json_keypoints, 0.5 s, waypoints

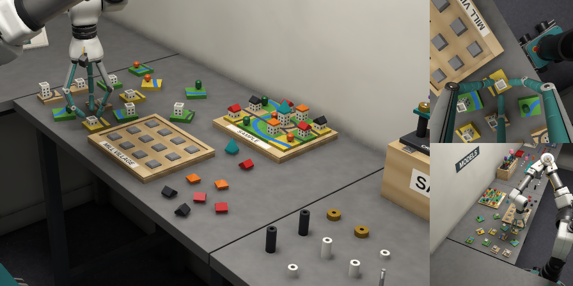R 369 -117 48, 0 0 -100, -44 90 0, 34, tips 0 -23 200, 20 12 200, -20 12 200. Base. Camera -401 -1537 833, 56 67 -48, 77 -63 1
{"arm": {"points": [368.6, -117.7, 168.3, 380.8, -141.8, 48.3, 357.1, -93.0, 48.3], "thumb": [0.0, -23.3, 199.7], "index": [20.5, 11.7, 199.5], "middle": [-20.5, 11.8, 199.5]}, "base": [0.0, 0.0, 0.000]}

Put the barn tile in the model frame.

{"arm": {"points": [369.4, -117.9, 149.5, 380.6, -142.6, 29.4, 357.5, -93.2, 29.5], "thumb": [0.0, -23.8, 199.8], "index": [20.8, 11.8, 199.6], "middle": [-20.8, 11.9, 199.6]}, "base": [0.0, 0.4, 0.000]}
